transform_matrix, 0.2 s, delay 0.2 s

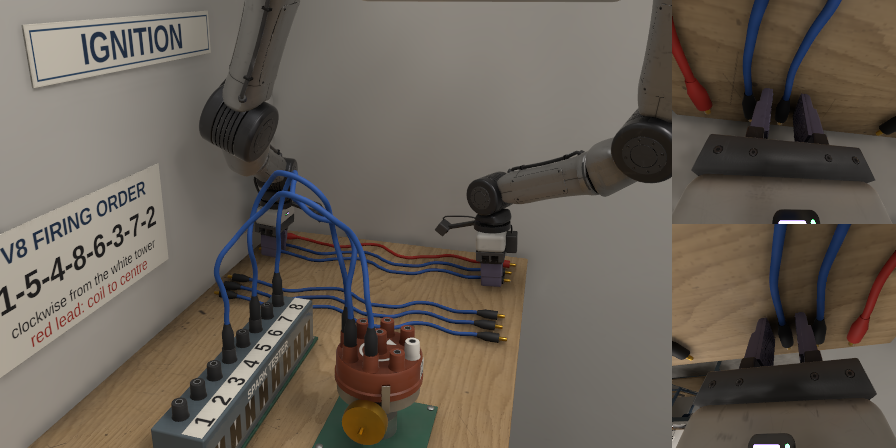R 332 -47 14, -1 -8 -100, 100 -7 0, 28. L 368 426 15, 1 9 -100, -100 9 0, 28. Base. Camera -857 -17 560, 91 22 -35, 24 -97 0
right matrix: 0.070 0.998 -0.007 0.332 0.994 -0.070 -0.082 -0.047 -0.082 -0.002 -0.997 0.014; gripper: 0.028
left matrix: -0.090 -0.996 0.011 0.368 -0.992 0.091 0.089 0.426 -0.089 -0.003 -0.996 0.015; gripper: 0.028
base: 0.000 0.000 0.000

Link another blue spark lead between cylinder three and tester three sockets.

right matrix: 0.070 0.998 -0.007 0.332 0.994 -0.070 -0.081 -0.047 -0.082 -0.001 -0.997 0.014; gripper: 0.000
left matrix: -0.089 -0.996 0.010 0.367 -0.992 0.090 0.089 0.426 -0.090 -0.002 -0.996 0.015; gripper: 0.000
